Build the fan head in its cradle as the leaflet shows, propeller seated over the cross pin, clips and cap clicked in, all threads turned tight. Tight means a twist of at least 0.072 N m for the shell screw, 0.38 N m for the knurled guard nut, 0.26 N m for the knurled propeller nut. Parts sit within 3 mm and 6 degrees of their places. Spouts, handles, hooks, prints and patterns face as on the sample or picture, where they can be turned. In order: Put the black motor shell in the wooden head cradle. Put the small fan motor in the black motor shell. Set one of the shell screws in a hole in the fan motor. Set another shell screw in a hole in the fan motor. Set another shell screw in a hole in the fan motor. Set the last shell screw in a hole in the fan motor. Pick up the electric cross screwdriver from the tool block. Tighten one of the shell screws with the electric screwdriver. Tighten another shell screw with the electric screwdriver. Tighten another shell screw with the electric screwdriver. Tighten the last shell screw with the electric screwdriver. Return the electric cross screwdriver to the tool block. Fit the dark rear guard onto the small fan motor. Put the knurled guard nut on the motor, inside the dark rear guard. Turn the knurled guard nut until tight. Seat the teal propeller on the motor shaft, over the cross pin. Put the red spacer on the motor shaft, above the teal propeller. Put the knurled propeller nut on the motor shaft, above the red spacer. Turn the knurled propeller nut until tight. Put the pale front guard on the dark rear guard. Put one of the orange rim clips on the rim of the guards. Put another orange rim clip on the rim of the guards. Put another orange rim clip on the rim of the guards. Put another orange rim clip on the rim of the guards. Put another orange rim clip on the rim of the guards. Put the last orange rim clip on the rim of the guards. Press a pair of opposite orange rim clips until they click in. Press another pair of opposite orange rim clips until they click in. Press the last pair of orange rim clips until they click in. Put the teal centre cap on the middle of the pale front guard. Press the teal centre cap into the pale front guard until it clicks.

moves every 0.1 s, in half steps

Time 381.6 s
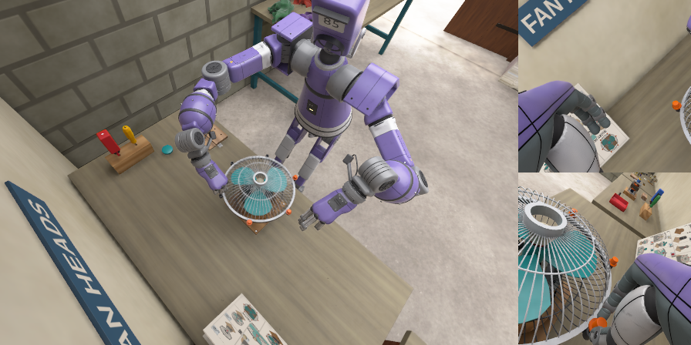C559 R479705350502600500567499426002t516534624i516558625m507545563r489543555e472654437 L552670311491599495585511551064t515493624i524414625m507413625r490460566e635669343

R501512492498506500500
hold
R498502502500500500500
hold
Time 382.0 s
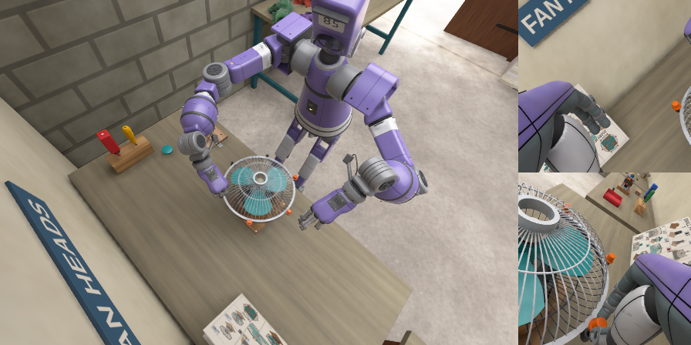C559 R479707349502600500565499424002t516534624i516558625m507545563r489543555e472655437 L552670311491599495585511551064t515493624i524414625m507413625r490460566e635669343

hold
R500506500
R498512500498500498500
R498516500
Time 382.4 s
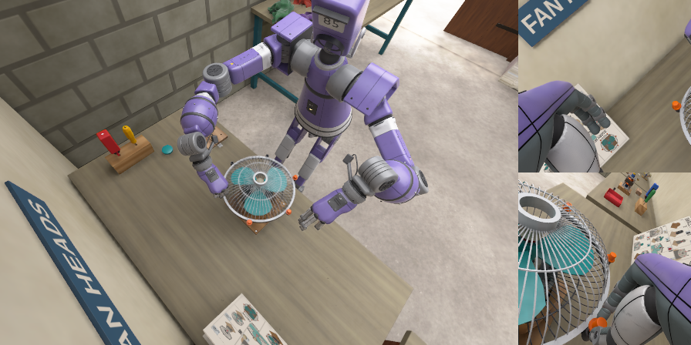C559 R479708349502600500565498424002t516534624i516558625m507545563r489543555e472656437 L552670311491599495585511551064t515493624i524414625m507413625r490460566e635669343

R498514500
R500514500
R502512500
R500508500
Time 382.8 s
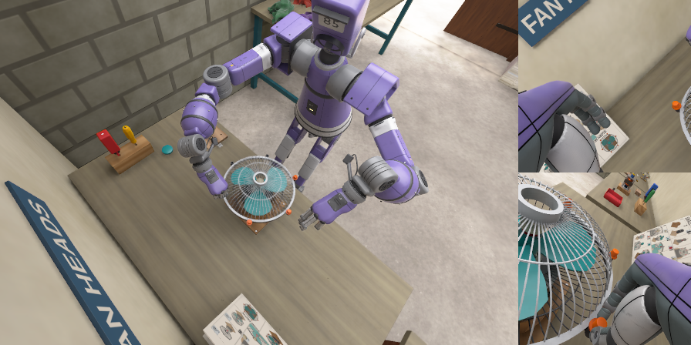C559 R479711349503600499565498424002t516534624i516558625m507545563r489543555e473658437 L552670311491599495585511551064t515493624i524414625m507413625r490460566e635669343

hold
hold
hold
Rt500504499i500496499
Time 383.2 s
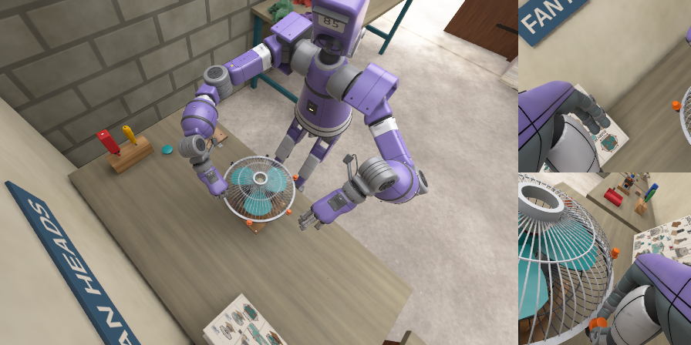C559 R479711348502600499565498424002t516534624i516558625m507545563r489543555e473658437 L552670311491599495585511551064t515493624i524414625m507413625r490460566e635669343

Rt501500500i500499500
R500500500t500499500i500501500
Rt500498500i500502500
Rt500498500i500502500
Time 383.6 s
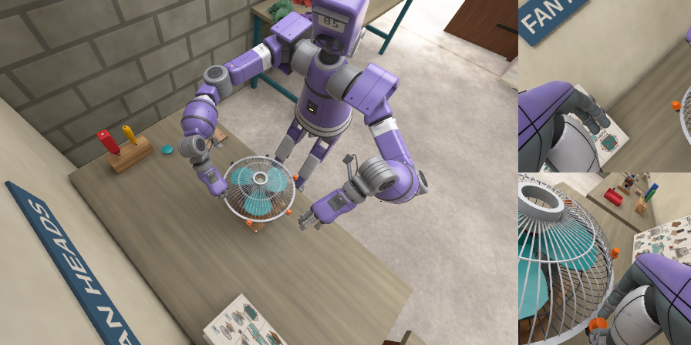C559 R479711348502600499565498424006t516532624i516560625m507545563r489543555e473658437 L552670311491599495585511551064t515493624i524414625m507413625r490460566e635669343

Rt500498500i500503500
Ri500503500m500500502r500499503
Ri499503500m500499505r500499505
Rt499499500m500499504r500499505
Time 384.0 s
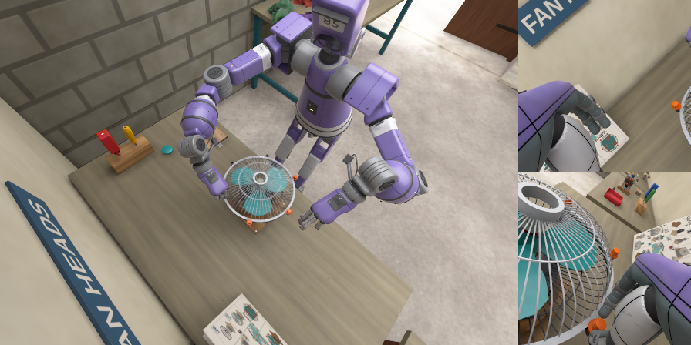C559 R479711348502600499565498424008t516530624i516563625m507544565r489542558e473658437 L552670311491599495585511551064t515493624i524414625m507413625r490460566e635669343

Rm500499507r501499505
R497486505t499497500i500502500r501499505
R492462511500498500500m499500505r500499504
R474462532500492500500r500499503e480476525
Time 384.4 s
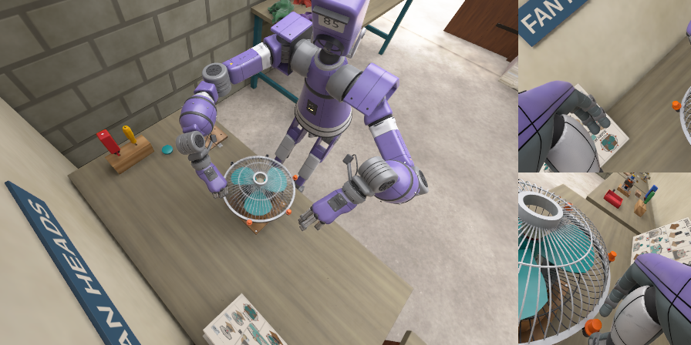C559 R478706350502600499566498425012t515528624i515566626m506543573r490541565e472656438 L552670311491599495585511551064t515493624i524414625m507413625r490460566e635669343

R453492562500486500500m500500502e472490545
R434522585500482500500
R429536592500482500500
R435542591502482500500
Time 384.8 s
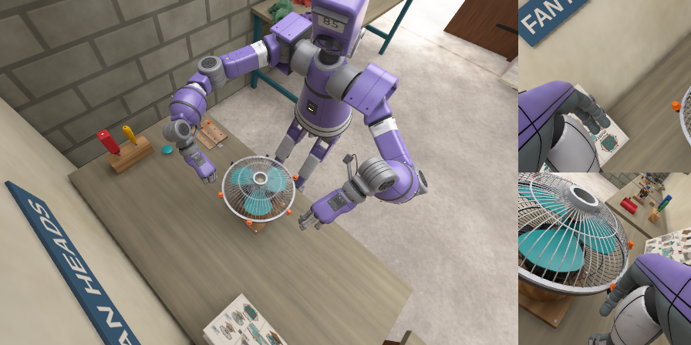C559 R465711367502600499574498433012t515527624i515566626m507543574r490540566e466657448 L552670312491599495585511551064t515493624i524414625m507413625r490460566e635669343

R439544592502482500500
R443544595500480502500e484514553
R450544596500480502500
R457542602502482500500
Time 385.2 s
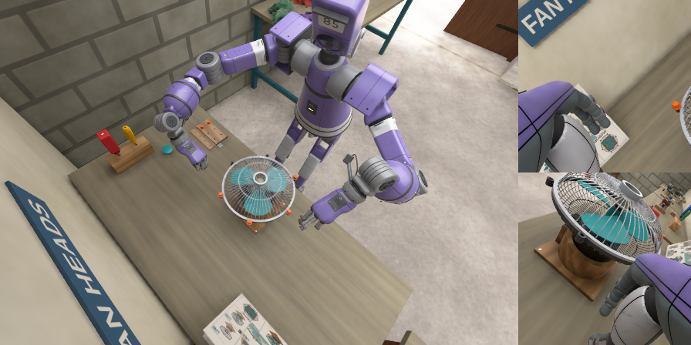C559 R454720386501600499583498444012t515527624i515566626m507543574r490540566e463661460 L552670311491599495585511551064t515493624i524414625m507413625r490460566e635669343

R463540605502482500500
R470538610502482502500
R476538611500482502500e493506572
R481538614500482500500e495502572
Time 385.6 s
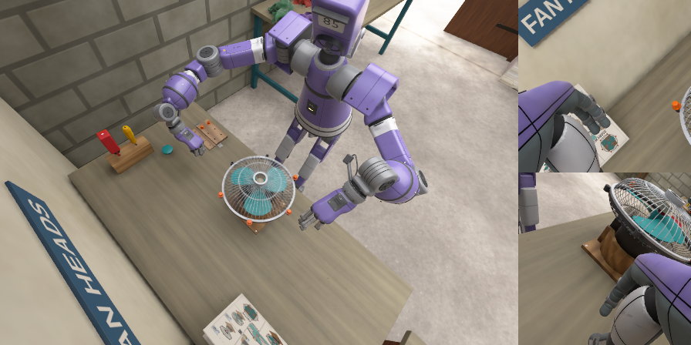C559 R448727406501600500588499453012t515527624i515566626m507543574r490540566e461664474 L552670311491599495585511551064t515493624i524414625m507413625r490460566e635669343

R485534614500480500500
R488532611502480500500
R491532615502482500500
R492532612500482500500
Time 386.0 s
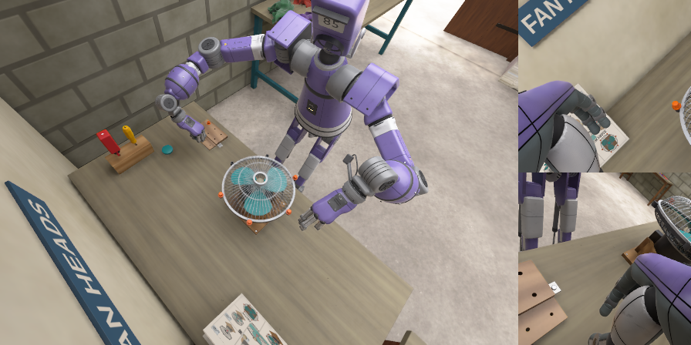C559 R445734432501600500594499467012t515527624i515566626m507543574r490540566e462664489 L552670311491599495585511551064t515493624i524414625m507413625r490460566e635669343

R495534616500482500500
R494536612500482500500
R495538614502482502500
R495538604502482502500
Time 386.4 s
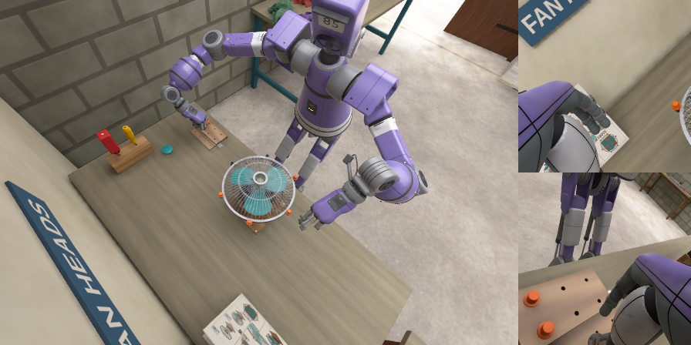C559 R444742455500600500598500480012t515527624i515566626m507543574r490540566e465664502 L552670311491599495585511551064t515493624i524414625m507413625r490460566e635669343

R496536581500486500500e508496527
R498530555500492500500
R498514525
R501504506502498500500
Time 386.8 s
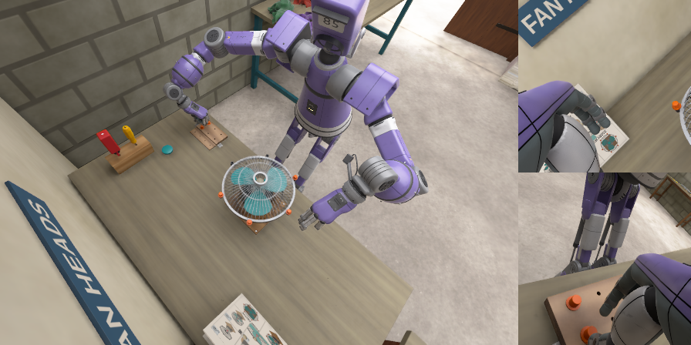C559 R444746465500600499599500485012t515527624i515566626m507543574r490540566e466664506 L552670311491599495585511551064t515493624i524414625m507413625r490460566e635669343

hold
R500500498
hold
R498508500
R498520498
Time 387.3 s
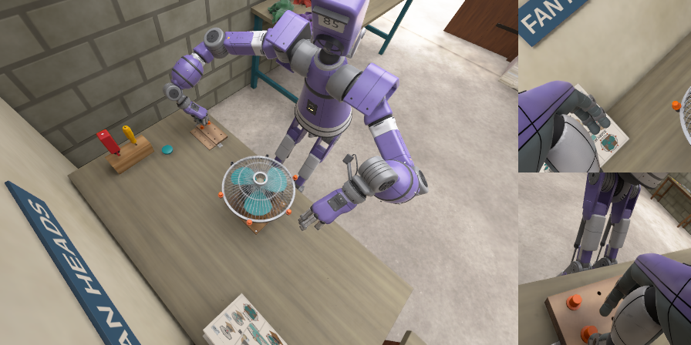C559 R444747465500600500599500485012t515527624i515566626m507543574r490540566e466664506 L552670311491599495585511551064t515493624i524414625m507413625r490460566e635669343

R498530498
R498530498
R500522500
hold
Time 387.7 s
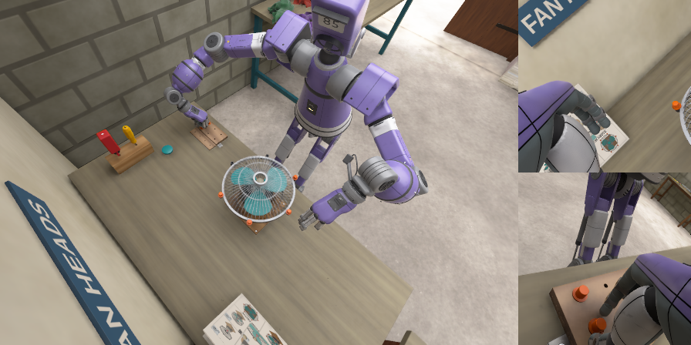C559 R443752464500600500599500485012t515527624i515566626m507543574r490540566e466667503 L552670311491599495585511551064t515493624i524414625m507413625r490460566e635669343

R500502500
Rt500502500i500497500
Rt500504500i500495500
Rt500504500i500494500
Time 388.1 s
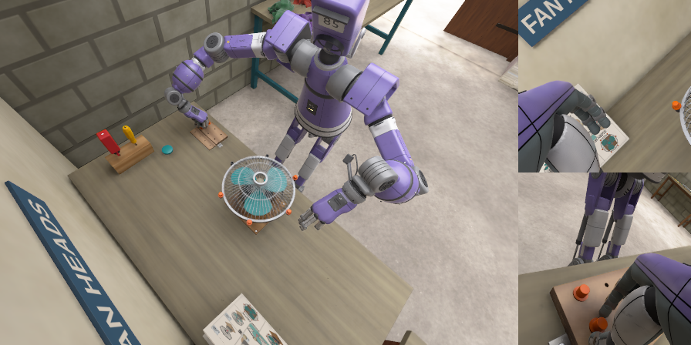C559 R443753464500600500599500485008t515530624i515563626m507543574r490540566e466667503 L552670311491599495585511551064t515493624i524414625m507413625r490460566e635669343

Rt500504500i500494500
Rt500504500i501494500
Ri501494500
Rt500499500i500497499
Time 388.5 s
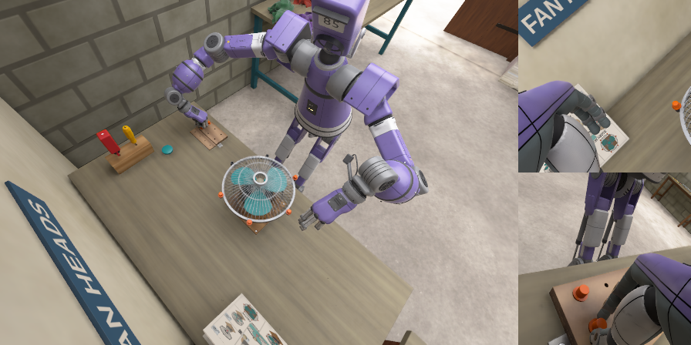C559 R443752464500600500599500485003t515532625i516559627m507543574r490540566e466667503 L552670311491599495585511551064t515493624i524414625m507413625r490460566e635669343

Rt501504499i501494498m500500499
Rt501509497i502491496m500500497r500500497
hold
R500498500i501491497m500500497r500500497
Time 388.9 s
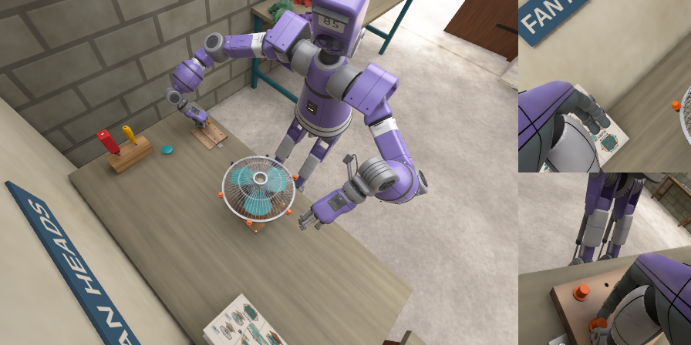C559 R443753464500600500599500485002t515534624i516558625m507543571r490540563e466667503 L552670311491599495585511551064t515493624i524414625m507413625r490460566e635669343

R500482500m500500497r500500497
R500468500m500500497
R500474500m500500497r500500497
hold
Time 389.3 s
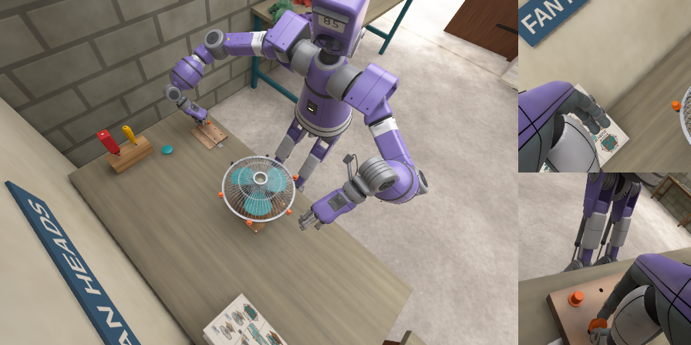C559 R443748464500600500599500485002t515533624i516557625m507543568r490540560e466665505 L552670311491599495585511551064t515493624i524414625m507413625r490460566e635669343

Rm500500497r500501497
hold
R501498496500502500500m500500497r500501498
R508490474500514500500
R515482449500528500500m500501498r500501499
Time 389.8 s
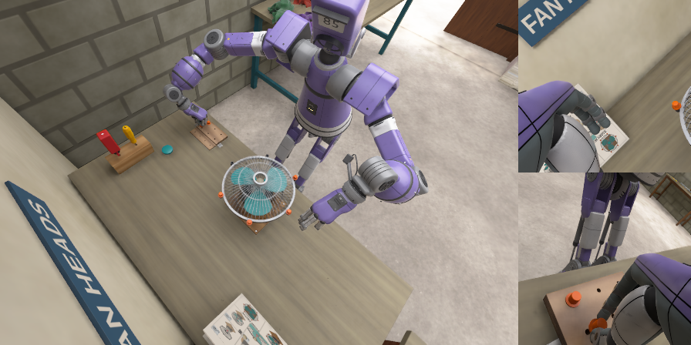C559 R444747463500600500598500482002t515533624i516557625m507543565r490542557e466665505 L552670311491599495585511551064t515493624i524414625m507413625r490460566e635669343

R520480432500536500500
R522482430500538500500
R522482428500540498500
R522482430500540498500e498490498
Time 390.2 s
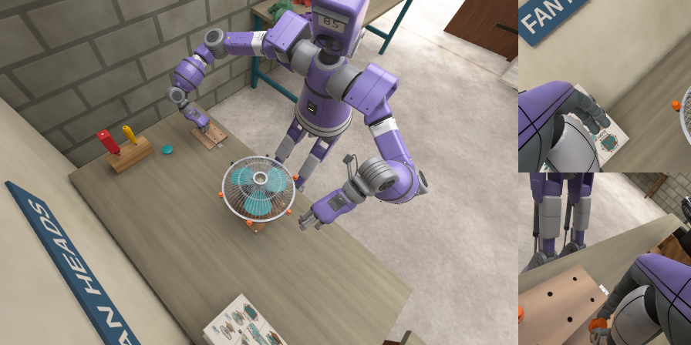C559 R448744448500600501590500457003t515533624i516557625m507544564r490542556e466664505 L552670311491599495585511551064t515493624i524414625m507413625r490460566e635669343

R524482428500538500500
R526480427498538500500
R526480429498538500500
R528476429498540498500
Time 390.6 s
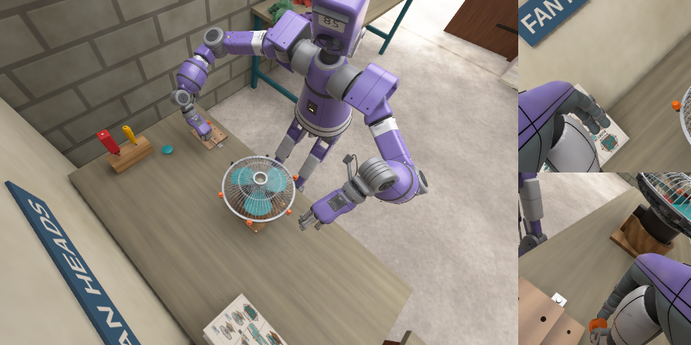C559 R453740434501600500575500434003t515533624i516557625m507544564r490542556e466663505 L552670311491599495585511551064t515493624i524414625m507413625r490460566e635669343

R528474433500540498500
R531472435500540500500
R531468439500538500500
R536466440498538498500
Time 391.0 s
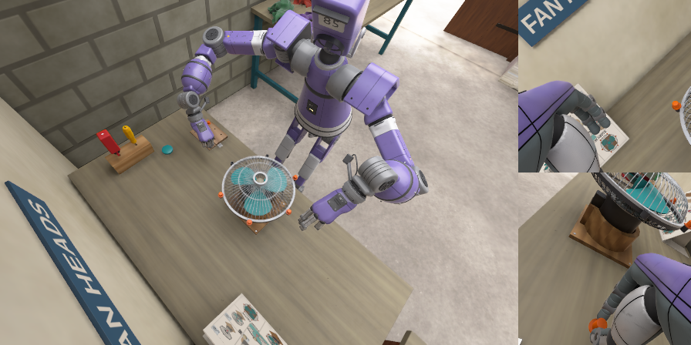C559 R459734420501600501554500416003t515533624i516557625m507544564r490542556e465662504 L552670311491599495585511551064t515493624i524414625m507413625r490460566e635669343

R538464442498540498500e493482491
R538464444500538500500
R538458446500538500500
R541456447500540498500
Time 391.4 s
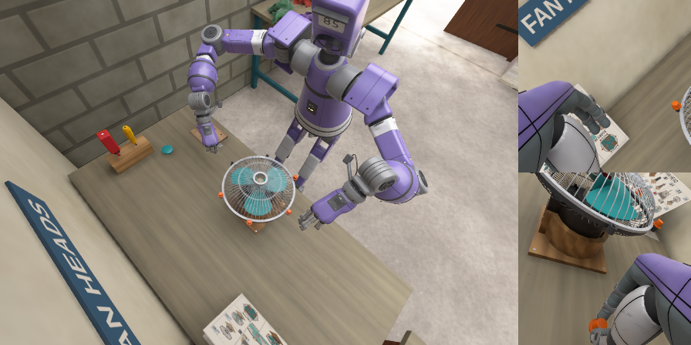C559 R467726409501600500530500405003t515533624i516557625m507544564r490542556e463658501 L552670311491599495585511551064t515493624i524414625m507413625r490460566e635669343

R541456451500540498500
R544456453500540498500
R543454451498540500500
R542454453498540500500
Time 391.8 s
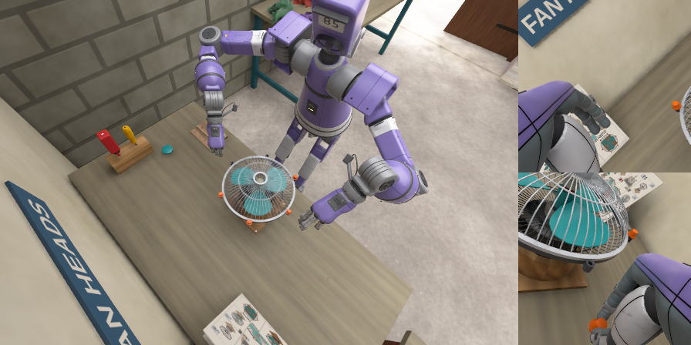C559 R476717399501600499503499400003t515533624i516557625m507544564r490542556e462657496 L552670311491599495585511551064t515493624i524414625m507413625r490460566e635669343

R543454451498540498500
R544458453500540498500
R542466455500538500500
R539476460500532500500e498502430
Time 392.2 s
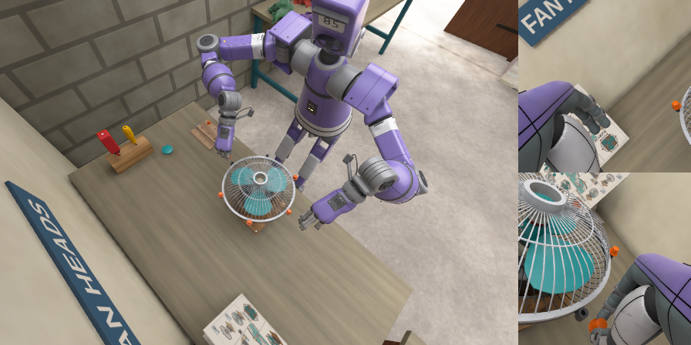C559 R483709390501600498479499402003t515533624i516557625m507544564r490542556e460659483 L552670311491599495585511551064t515493624i524414625m507413625r490460566e635669343

R524488474500520498500
hold
R500500500500502500500
hold
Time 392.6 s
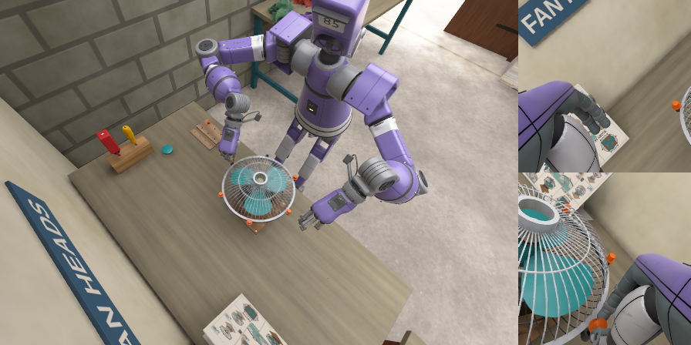C559 R487707386502600498467499406003t515533624i516557625m507544564r490542556e460659478 L552670311491599495585511551064t515493624i524414625m507413625r490460566e635669343

hold
R500508500
R498514498
R498516500
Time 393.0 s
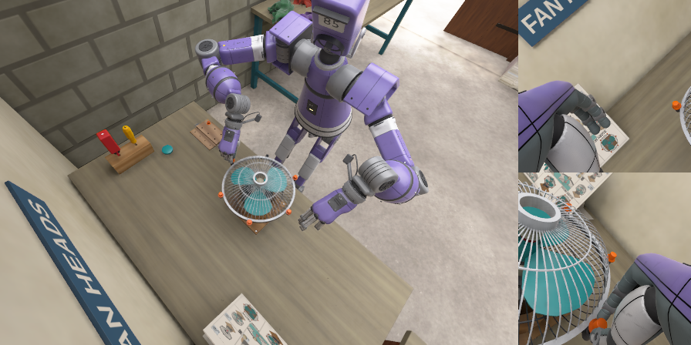C559 R487708386501600498467499406003t515533624i516557625m507544564r490542556e460660478 L552670311491599495585511551064t515493624i524414625m507413625r490460566e635669343

R498514500
R500514500
R500512500
R500508500
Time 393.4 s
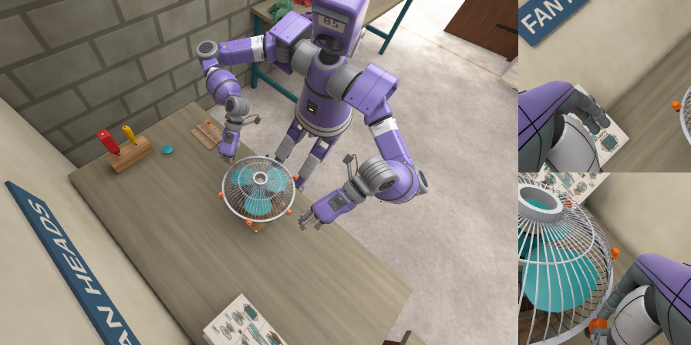C559 R487711386501600498467499406003t515533624i516557625m507544564r490542556e461661478 L552670311491599495585511551064t515493624i524414625m507413625r490460566e635669343

R500504500t502509498m500501499r500501499
hold
hold
Rt501506498i501493498
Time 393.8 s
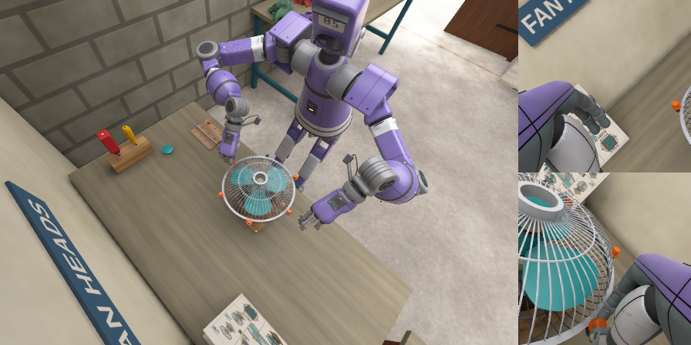C559 R487712386501600498467499406003t516533624i516558626m507545563r490543555e461661478 L552670311491599495585511551064t515493624i524414625m507413625r490460566e635669343

Rt500502499i500498499
Rt499499500i500501500
Rt500499500
Rt500498500i500502500
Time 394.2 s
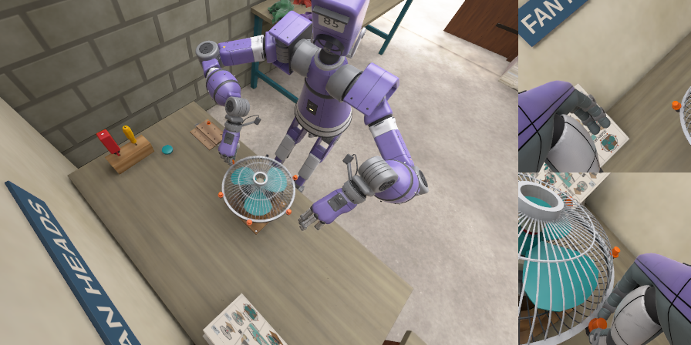C559 R487712386501600498467499406005t516532624i516559626m507546563r490543555e461661478 L552670311491599495585511551064t515493624i524414625m507413625r490460566e635669343

Rt500497500i500502500
Rt500497500i500503500
Ri499504500m500500502r500498503
Rt499500500m500498507r500499505
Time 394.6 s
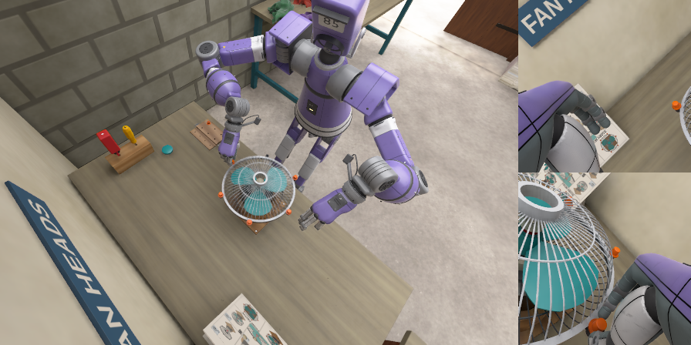C559 R487712386501600498467499406010t516529624i516562626m507545563r490543556e461661478 L552670311491599495585511551064t515493624i524414625m507413625r490460566e635669343

Rm500499504r500499505
R500496500t500499500i500503500m499499506r500499506
R499476504500496500500t500498500m499501504r500499505
R494460511500490500500r500499504
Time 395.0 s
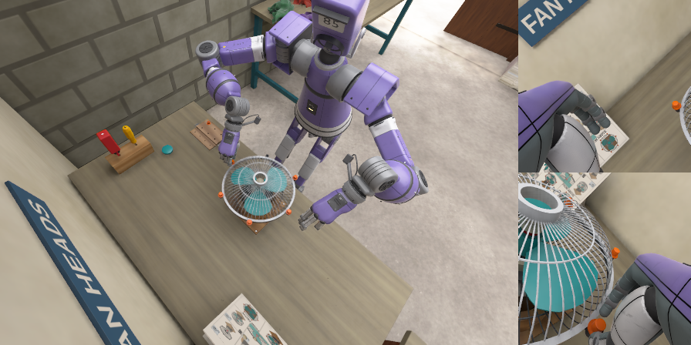C559 R487710386501600498468499405012t515528624i515566626m506544570r490541563e461661478 L552670311491599495585511551064t515493624i524414625m507413625r490460566e635669343

R483472525500478500500m500500502
R472498541500468500500m500500502r500499501
R465516550500462500500
R467522551500460500500m500500502r500500501
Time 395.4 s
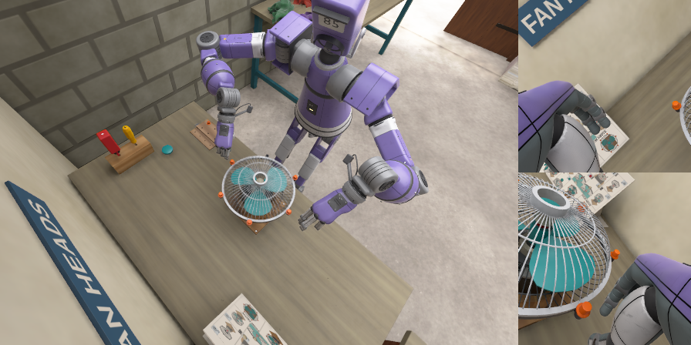C559 R483707392501600498484499401013t515527624i515567626m506544572r490540565e461657489 L552670311491599495585511551064t515493624i524414625m507413625r490460566e635669343

R469526549500460500500
R469526547500460500500
R469526547500460500500
R469528549500458500500
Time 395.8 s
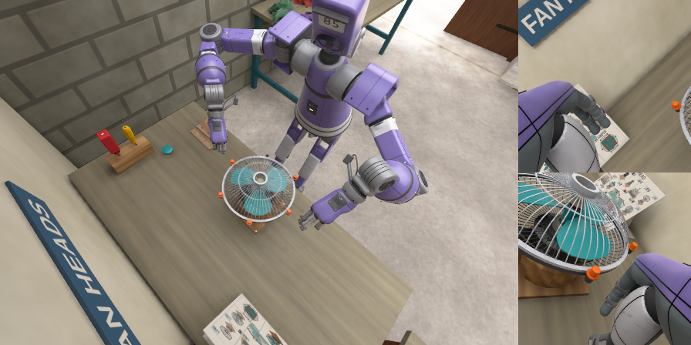C559 R477712402502600499511498401013t515527624i515567626m506544574r490540566e463655500 L552670311491599495585511551064t515493624i524414625m507413625r490460566e635669343

R471528549500458500500
R471528549500458500500
R473526549500460502500
R475528550502458502500
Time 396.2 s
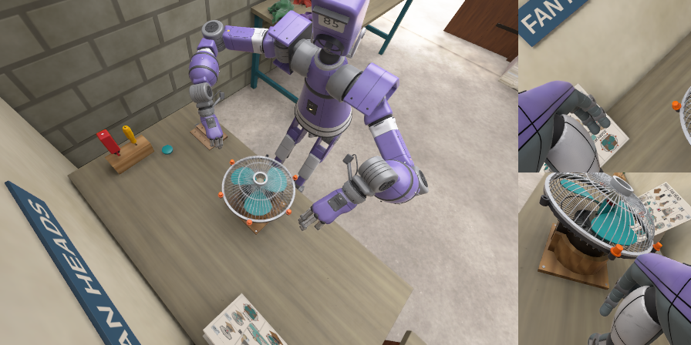C559 R470718413502600499542498409013t515527624i515567626m506544574r490540566e464656506 L552670311491599495585511551064t515493624i524414625m507413625r490460566e635669343

R475526550502458502500
R475526552500458500500
R477526552500460500500e501500504
R478526554500460502500
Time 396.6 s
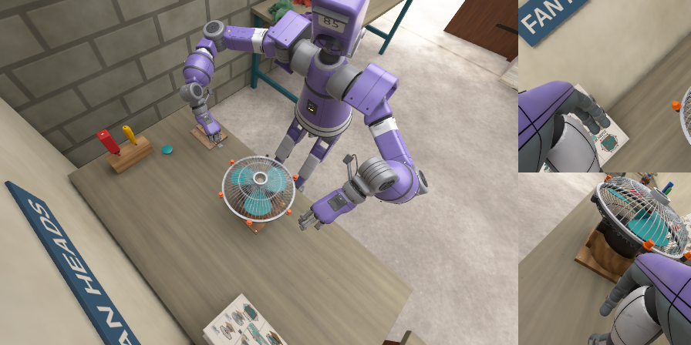C559 R466723422502600500564499423013t515527624i515567626m506544574r490540566e465657507 L552670311491599495585511551064t515493624i524414625m507413625r490460566e635669343

R478524554500460502500
R480524554500460500500
R482526555502458500500
R484524555500458502500
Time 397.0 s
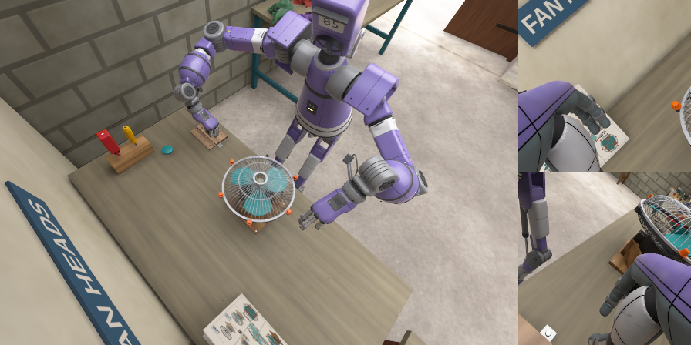C559 R461729435502600500585499447013t515527624i515567626m506544574r490540566e465658508 L552670311491599495585511551064t515493624i524414625m507413625r490460566e635669343

R484524557500460502500
R484522557500460502500
R484522557502460500500
R484522557502460500500
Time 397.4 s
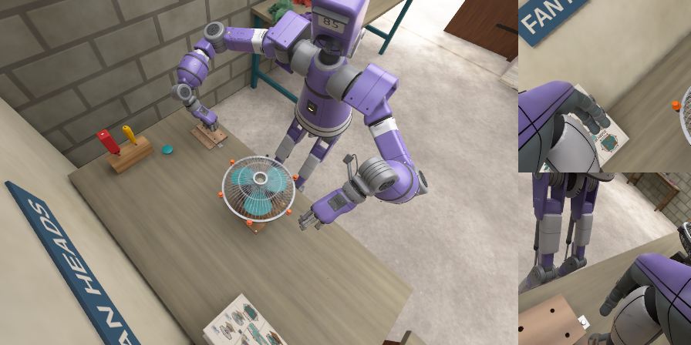C559 R458733446501600500596499473013t515527624i515567626m506544574r490540566e466659508 L552670311491599495585511551064t515493624i524414625m507413625r490460566e635669343

R486524557500458500500
R486524557500458502500
R487524559500460502500
R487524559500460500500e500496502
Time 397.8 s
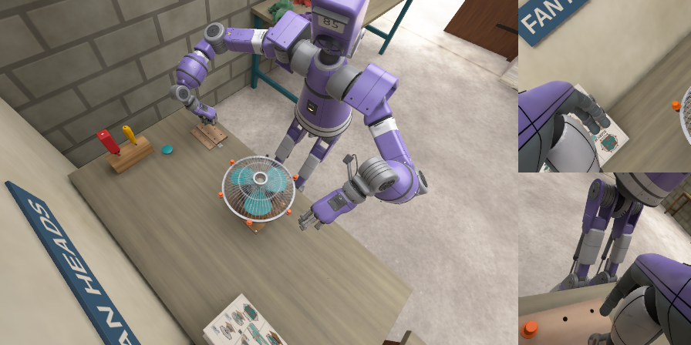C559 R455738458500600500600500501013t515527624i515567626m506544574r490540566e466660508 L552670311491599495585511551064t515493624i524414625m507413625r490460566e635669343

R486526557500460500500
R486526555500460502500
R489530550500466502500
R490530544500474500500
